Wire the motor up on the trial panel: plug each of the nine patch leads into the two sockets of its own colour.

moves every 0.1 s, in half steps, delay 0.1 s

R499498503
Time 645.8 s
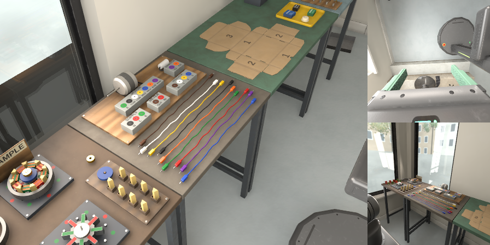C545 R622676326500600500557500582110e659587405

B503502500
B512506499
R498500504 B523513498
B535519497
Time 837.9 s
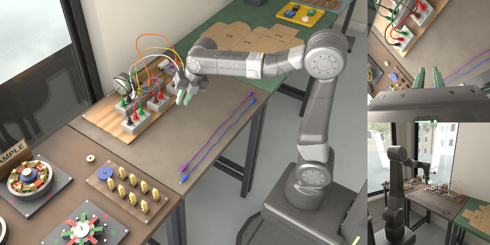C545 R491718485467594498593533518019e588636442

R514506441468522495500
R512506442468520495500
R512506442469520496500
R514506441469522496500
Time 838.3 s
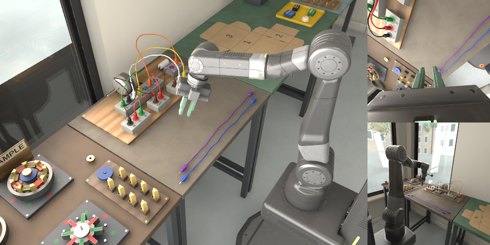C545 R493719473468593481595531495019e590636441

R514508441469522496500
R514510444468522495500
R511516447470522493500
R511526455471520495500
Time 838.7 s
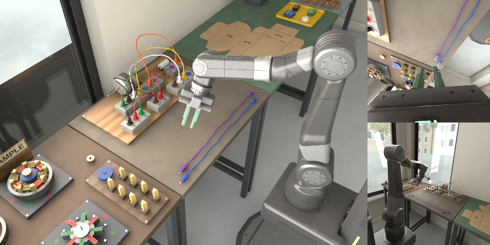C545 R496722460467588466593524472019e592636441

R509538463469520496500
R507552474469522496500
R504568483468522495500
R502576492471520495500
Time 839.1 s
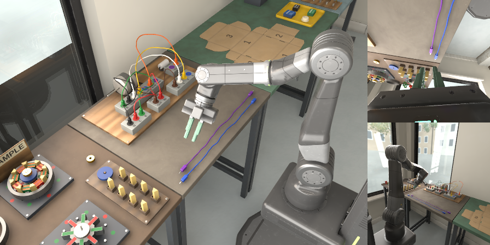C545 R497733454463580452588512454019e588636443

R502576496473518496500
R502566499479516497500
R501548502484512498500
R503532501490508499500
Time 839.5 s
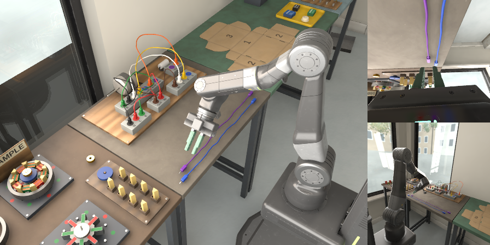C545 R497747454459572444582501443019e577639449

R502516499
hold
R502498499
hold
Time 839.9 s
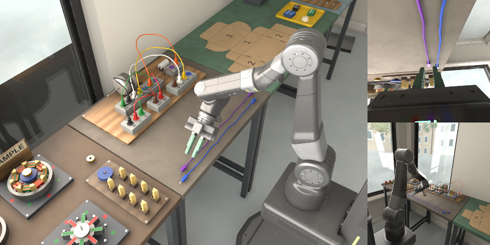C545 R497749454458571443581500441019e575640450

R499500498
R491508487499500498500
R483518473497498499500
R479526471
R481528474
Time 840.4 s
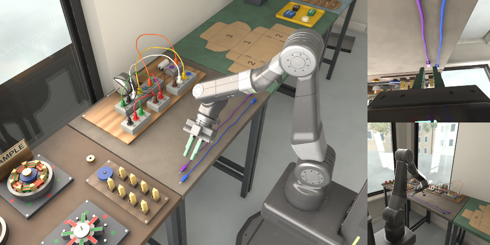C545 R495752450459570442581499442019e571641451

R486524478
R492520484
R497512492
hold
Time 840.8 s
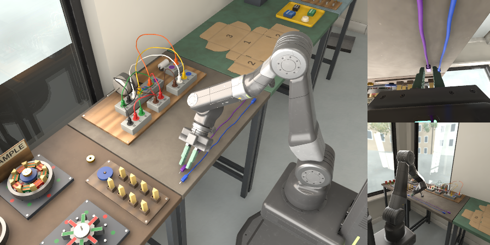C545 R492757446459570442581499442019e567642451

hold
R500498500500500500481
hold
hold
hold
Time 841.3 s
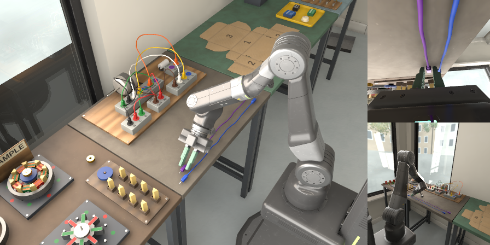C545 R491757446459570442581499442019e567642451

hold
hold
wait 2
R499482510506498501500
R496462519510494501500
